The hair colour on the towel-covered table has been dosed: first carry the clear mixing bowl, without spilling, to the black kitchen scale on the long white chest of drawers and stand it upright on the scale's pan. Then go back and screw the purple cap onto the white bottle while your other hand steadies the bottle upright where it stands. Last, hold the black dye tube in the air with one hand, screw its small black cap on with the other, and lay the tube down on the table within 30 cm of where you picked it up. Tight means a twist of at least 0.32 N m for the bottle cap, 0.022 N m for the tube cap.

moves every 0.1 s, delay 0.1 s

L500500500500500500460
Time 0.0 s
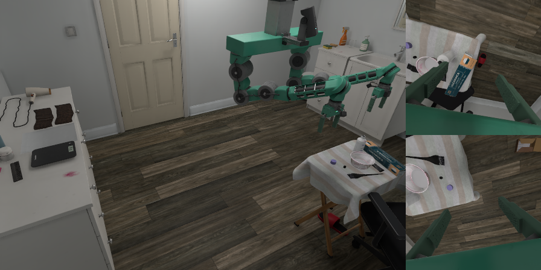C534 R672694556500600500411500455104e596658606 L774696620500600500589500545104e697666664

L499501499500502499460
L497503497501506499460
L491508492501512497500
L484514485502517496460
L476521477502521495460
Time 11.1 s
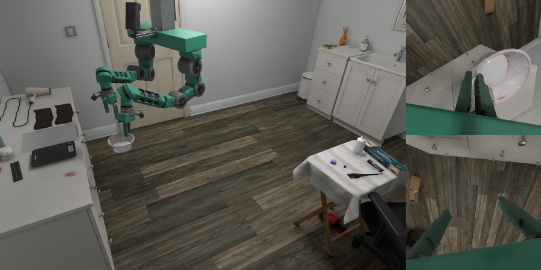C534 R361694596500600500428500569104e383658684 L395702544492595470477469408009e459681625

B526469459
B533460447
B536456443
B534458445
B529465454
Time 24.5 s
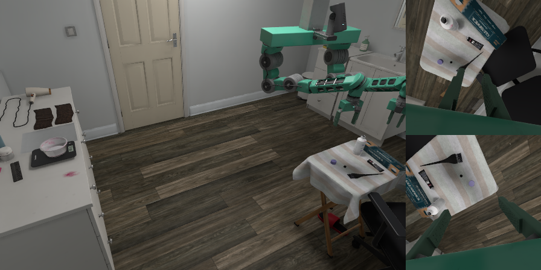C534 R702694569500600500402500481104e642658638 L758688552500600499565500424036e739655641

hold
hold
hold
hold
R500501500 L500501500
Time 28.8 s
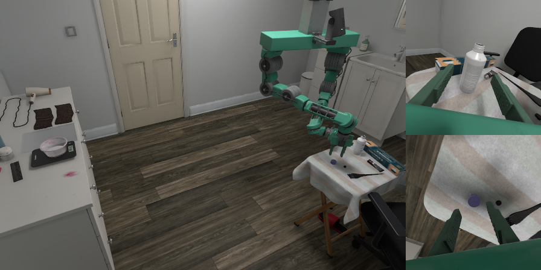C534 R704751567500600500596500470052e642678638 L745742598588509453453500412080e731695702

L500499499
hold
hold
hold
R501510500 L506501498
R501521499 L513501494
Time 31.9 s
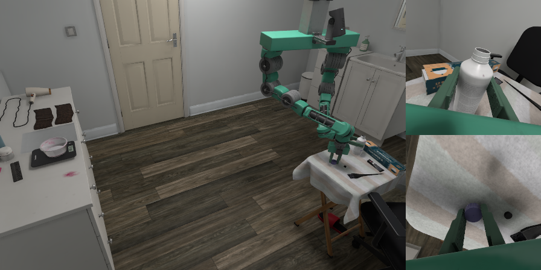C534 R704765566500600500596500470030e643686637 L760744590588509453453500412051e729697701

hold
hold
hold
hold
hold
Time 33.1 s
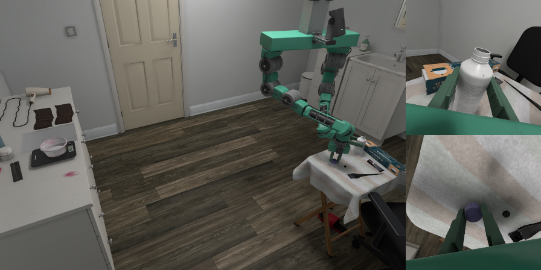C534 R704763566500600500597500474030e643685637 L760744590588509453453500412051e729697701

R509469504500465501500
R513468506500458500500
R518469508501454500500e509487500
R522471510501453501500e512488499
R527472512500453501500e515489499
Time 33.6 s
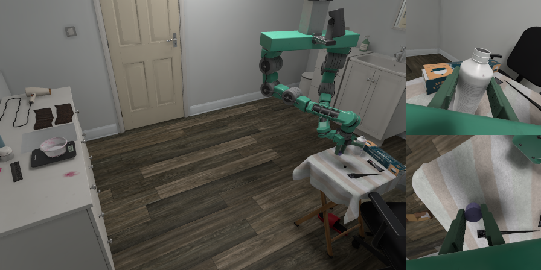C534 R710748569500600500593500537030e644681638 L760744590588509453453500412051e729697701

R531474514500453500500e516491500 Le500499500
R533476515500453500500e518490499
R535478516501454500500
R536479516501454500500
R536481517500453500500
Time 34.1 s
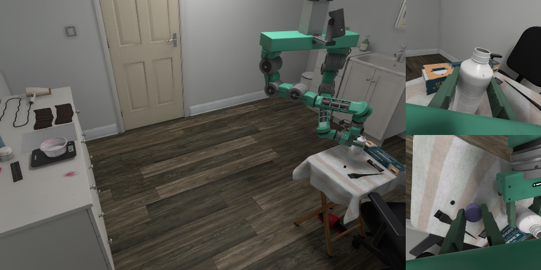C534 R726736576499600500538500592030e653675637 L760744590588509453453500412051e729697701

R536483516500453499500
R534486516500454499500
R532488514501454499500
R530489514500453500500
R526491512500454500500
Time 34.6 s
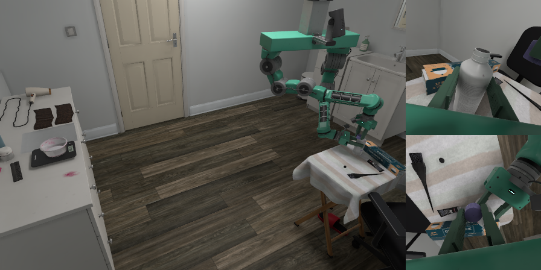C534 R743729584500600500460500592030e663665637 L760744590588509453453500412051e729697701

R523494511500454499500
R517497507500455499500
R513499505500458499500
R508500504500467500500
R504500502500477500500
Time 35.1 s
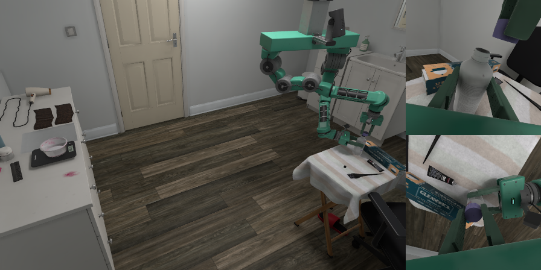C534 R752727588500600500408500540030e671658637 L760744590588509453453500412051e729697701

R501500501500488500500
hold
R500500500
hold
R500500500500500500500
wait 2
R501503504e500507502 Le500499500
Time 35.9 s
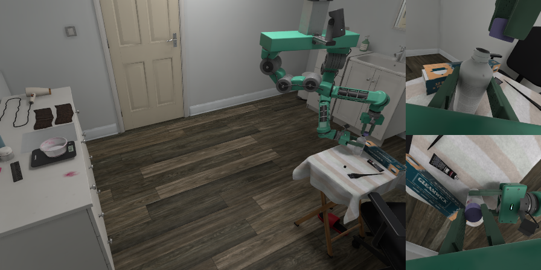C534 R753727588500600500403500526030e671658637 L760744590588509453453500412051e729697701

R502506508e499511504
R502509512e499515506 Le500500500
R503508512e499514506 Le500499500
R502507507
R501506503
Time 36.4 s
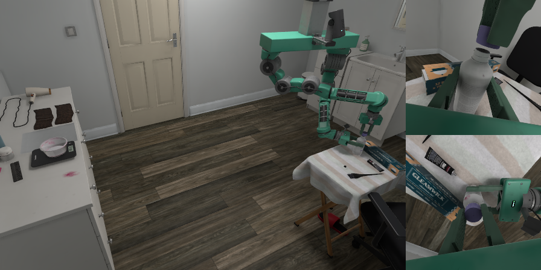C534 R754730593500600500403500526030e671663639 L760743590588509453453500412051e729697701

hold
hold
hold
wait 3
R500503500
R500505500
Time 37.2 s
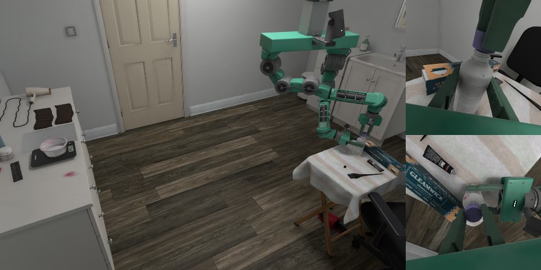C534 R754731593500600500403500526030e671664639 L760744590588509453453500412051e729697701

hold
hold
hold
R500502500
R500505500e500507500 Le500499500
R500506500e500509500
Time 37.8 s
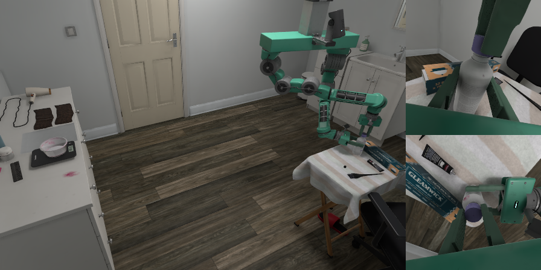C534 R754732593500600500403500526030e671664639 L760744590588509453453500412051e729697701

R500506500500502500500
R500502500500510500500
R500501500500522500500
R500500500500538499500
R500501500500551500500
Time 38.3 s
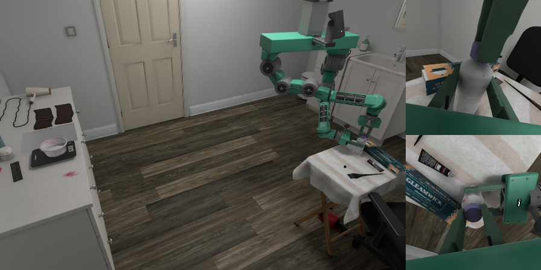C534 R754734593500600500408500539030e671667639 L760743590588509453453500412051e729697701

R500501500501558500500
R500500500500559500500
R500500500500560500500
R500501501500560500500
R500501500500560500500
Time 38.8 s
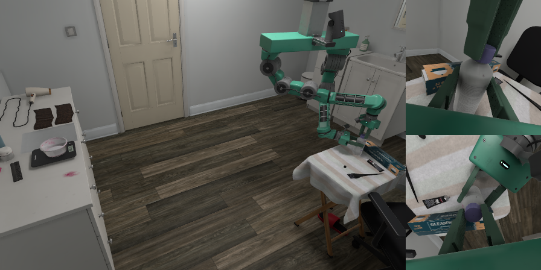C534 R754735593500600500477500597030e671672639 L760744590588509453453500412051e729697701

R500501500500560500500
R500500500500559501500
R500500500501560501500
R500500500501560501500
R499500501500559501500
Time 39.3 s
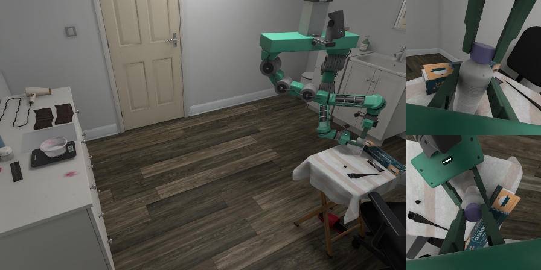C534 R754735593500600500571500571030e671676639 L760744590588509453453500412051e729697701

R499500501500560501500
R500501501501559501500
R500501500501560500500
R500500500501560501500
R500500501501560501500
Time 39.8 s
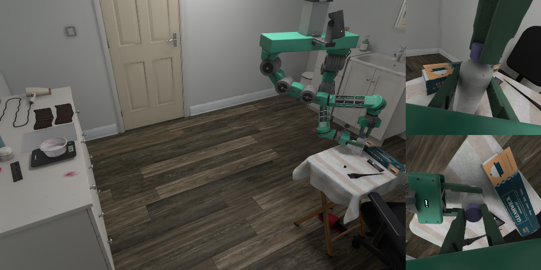C534 R754735593500600500598500478030e671679639 L760744590588509453453500412051e729697701

R500500501501560500500
R500501501501559500500
R500501501501559500500
R500500500501559500500
R500500500501560500500
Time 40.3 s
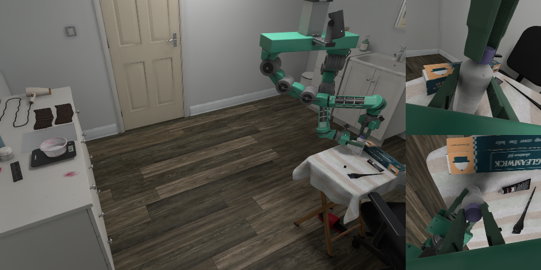C534 R754735593500600500532500405030e672681639 L760744590588509453453501412051e729697701

R500500500501559500500
R500500500501557500500
R500500500501548499500
R500500500500537499510
R500500500500520499500
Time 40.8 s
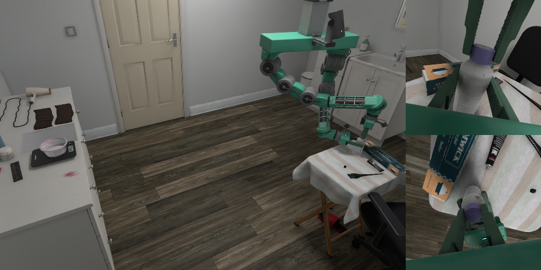C534 R754735593500600500441500420030e672682639 L760743590588509453453501412051e729697701

hold
R501500500
hold
hold
R500500500500498500500
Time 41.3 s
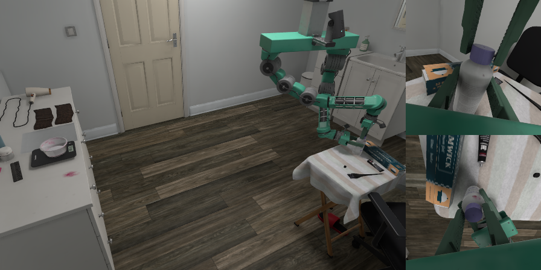C534 R754735593500600500427500431041e672683639 L760744590588509453453500412051e729697701

R500500500500489500500
R500500500500477500500
R500500500500461500500
R500500500500449500500
R500500500500442500500
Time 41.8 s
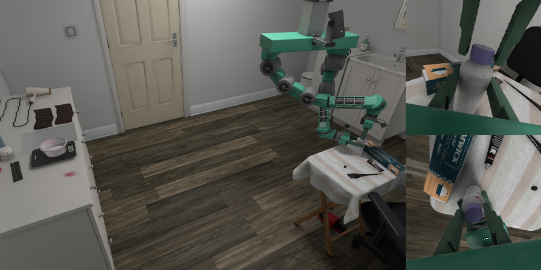C534 R754735593500600500450500414041e672683639 L760744590588509453453500412051e729697701

R500500500500441500500
R500500501500441500500
R500500501500440500500
R500500500500441500500
R500500500500441500500
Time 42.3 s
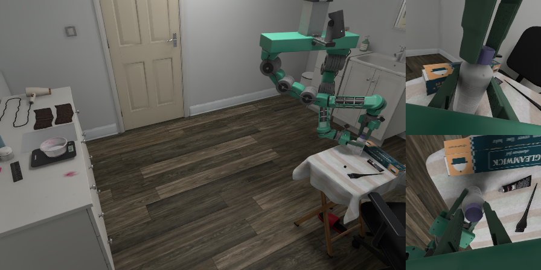C534 R754735593500600500536500407041e672681639 L760744590588509453453500412051e729697701

R500500500500441499500
R500500500500441499500
R499500500500441500500
R500500500499443500500
R500499500499452500500
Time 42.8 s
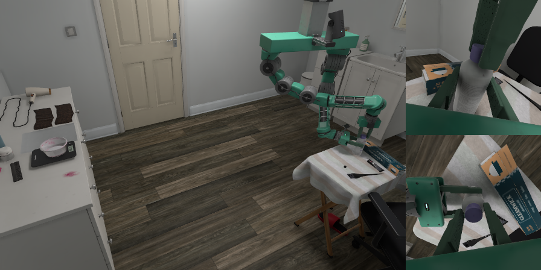C534 R754735593500600501600500491041e671680639 L760744590588509453453500412051e729697701

R500501500500464500460
R500500500500480500500
hold
hold
hold
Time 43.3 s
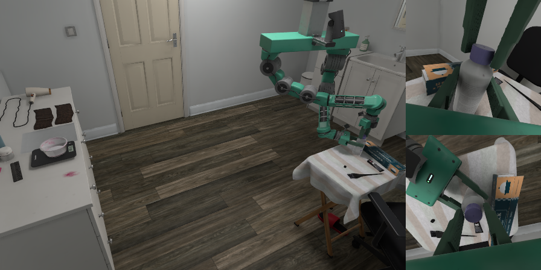C534 R754735593500600500590500543041e671679639 L760744590588509453453500412051e729697701

hold
hold
hold
R500500500500502500500
R500500500500512500500
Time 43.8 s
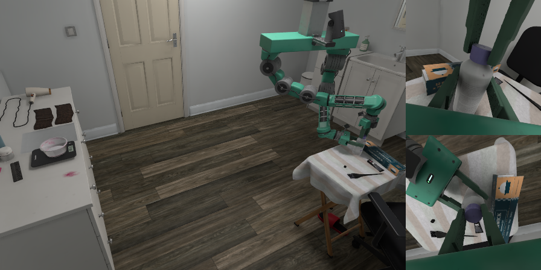C534 R754735593500600500590500543031e671679639 L760744590588509453453500412051e729697701

R500500500500524500500
R500500500500540500500
R500500499500552500500
R500500499501559500500
R500500499501562500500
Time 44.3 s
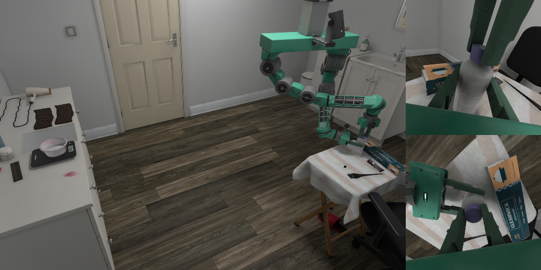C534 R754735593501600500600499495030e671680639 L760744590588509453453500412051e729697701

R500500500500562500500
R500500500500561501500
R500500500501561500500
R500500500501561500500
R500500500501560500500
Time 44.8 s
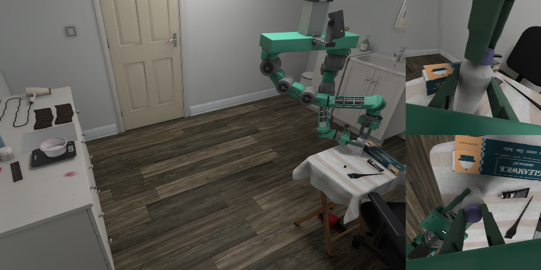C534 R754736593500600500546499411030e672682639 L760743590588509453453500412051e729697701

R500500500501557500500
R500500500501549500500
R500500500501541500500
R500500501501536500500
R500499501500532500500
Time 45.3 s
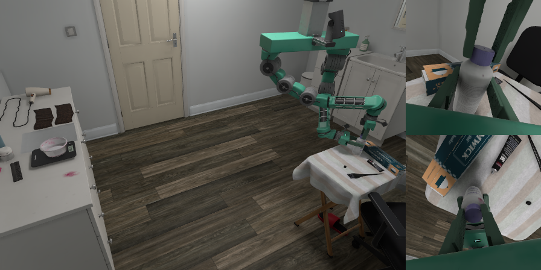C534 R754736593500600500460500408030e672683639 L760744590587509452452500412051e729697701

R500500501500527499500
R500500501500521499500
R500500500501512499500
R501499500501506500500
hold
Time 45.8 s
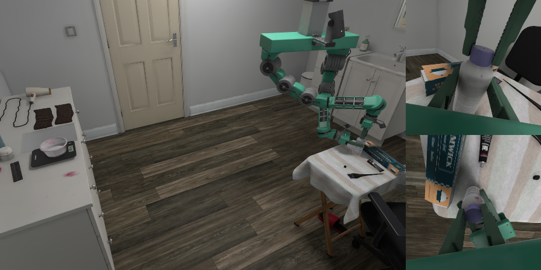C534 R754736593500600500430500429030e672683639 L760744590587509451451500413051e729697702

hold
R500500501
hold
hold
R500500501500502499514 L501500501500498500529
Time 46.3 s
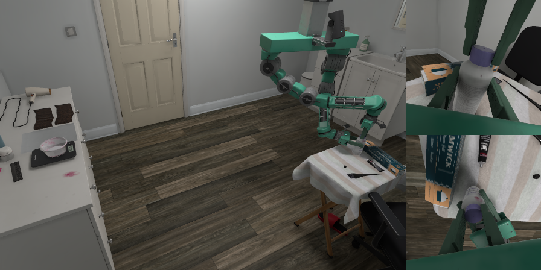C534 R754736593500600500429500430030e672683639 L760744590587509451451500413051e729697702

hold
hold
hold
R501500500
L500500500
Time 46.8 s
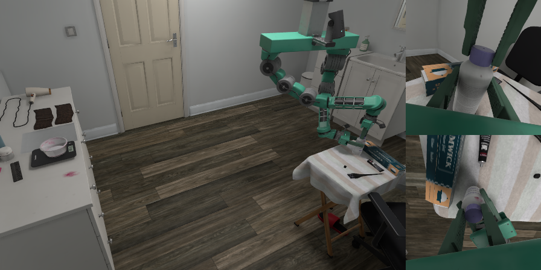C534 R754736593500600500428500430035e672684639 L760744590587509452452500412057e729697702

R500499499500501500500
hold
R500500500
hold
R500497500 L496500502
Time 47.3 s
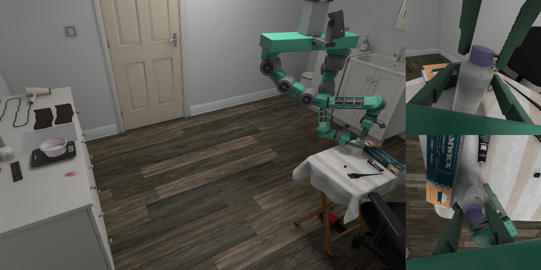C534 R754736593501600500427500431044e672683639 L760744590588509453453500412080e729697701

R500490500 L490499505
R496481495500497500500 L481497510
R490474488500491500500 L472493515
R480474476500483500500 L472484516
R471479465500474500500 L481471512e508496510
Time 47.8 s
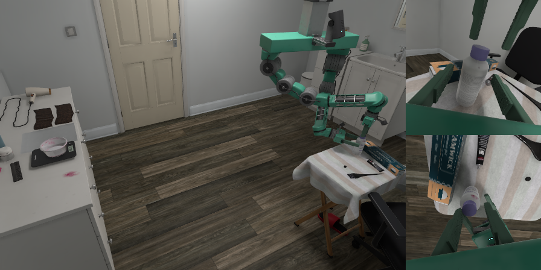C534 R751728590501600500433500426044e671682638 L751742594588509453452500412080e730696702

R464486457500467501484 L497460505499497502500e507501513
R461490454500462501500 L513456497496494505500e503507511
R458495453500459501500e490497488 L525458491491488512500e496515499
R457497452500456500500e479496481 L531467489484480521500e488514482
R457501453500453500500 L531478487479472528500e484509463
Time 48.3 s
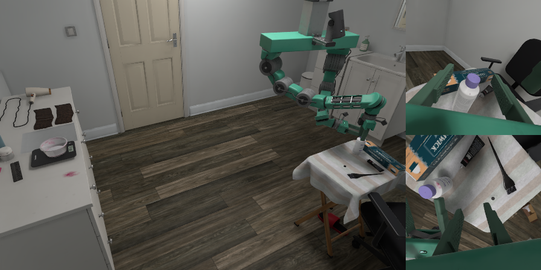C534 R735722571500600500479500402042e664681630 L753725595590514459459492409080e732697707

R457504454499449500500 L530488486476467531500
R459510458499446500500 L528496484474464532466
R463513465500445500500 L525501482474463530500
R469517472500445500500 L521506480475462529500
R474521478499444500500 L518511478477461529500
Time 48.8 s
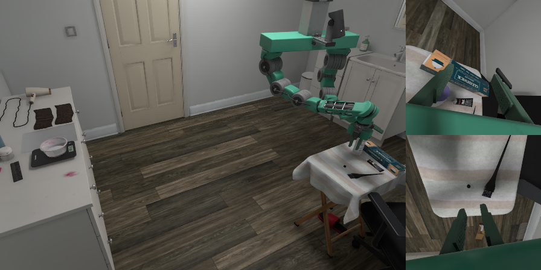C534 R713726549501600501568500427028e654679621 L769720587584555499533448421079e726699684

R481525486499444500500 L514517477477461528500
R489527495499444500500 L508522476479461527500
R498528504499444500500 L501528476480461527500
R506531513499444500500 L495532474482461527500
R515532521500446500500 L487537475484461526500
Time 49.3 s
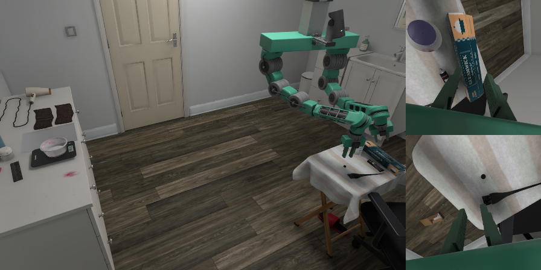C534 R707738545501600500599499513028e650681621 L773730575542589517591461485046e732693658

R521531527500449500500e503505507 L480541476486463525500e517509484
R522526527500457500500e506508514 L477539480488469522500e509506494
R518519523499469500500 L480531486491478517500
R511511515499483500500 L486519492494487510500
R505504506500493500500
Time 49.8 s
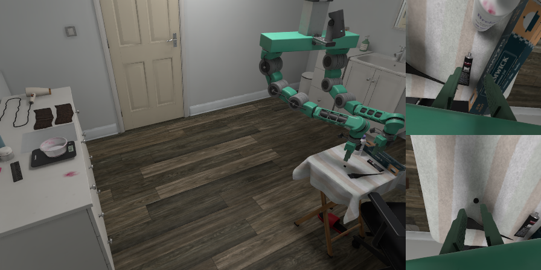C534 R716751557500600500566500575028e652686627 L764747566499599510592497539046e740695650

Le501509500
R500500499
hold
hold
hold
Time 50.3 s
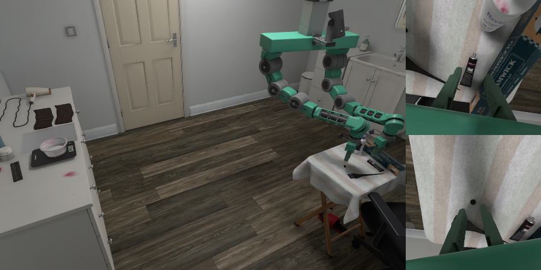C534 R716752557500600500563500577028e653686627 L763748565497600508591499541046e740697650

hold
hold
hold
hold
hold
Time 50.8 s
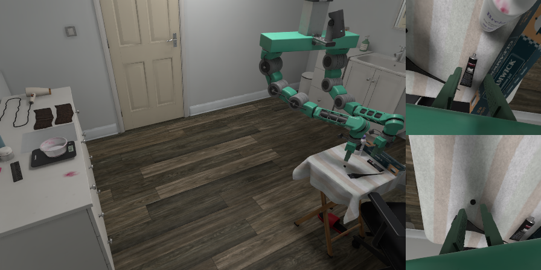C534 R716752557501600500564500577028e653686627 L763748565497600508591499541046e740697650

hold
R501510499 L499507499500500501500
R502521498 L498516499500501501500
R501532498 L498527499
R501533499 L498532499500502500500
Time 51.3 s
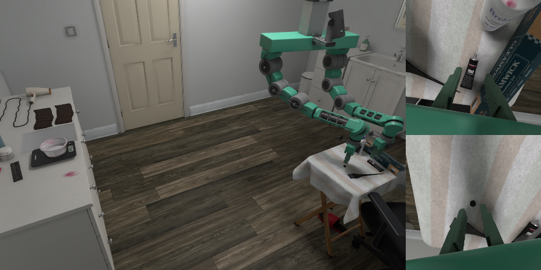C534 R717757557500600500564500577028e653686627 L763752565496600508592500540046e740698650

R500527500 L499532499
R501517500 L499528499
L500519499
R500502500500500499481 L500511500499500500477
hold
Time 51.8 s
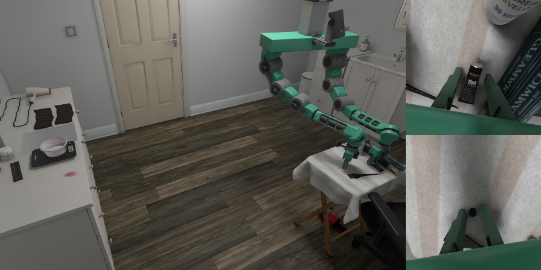C534 R717766557500600500564500577028e654687626 L762765564496600508592500539046e740701650

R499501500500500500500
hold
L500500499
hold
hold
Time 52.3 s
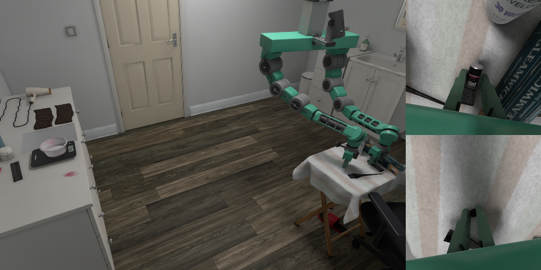C534 R717767556501600500564500577014e654687626 L762766564496600508592500539028e740702651

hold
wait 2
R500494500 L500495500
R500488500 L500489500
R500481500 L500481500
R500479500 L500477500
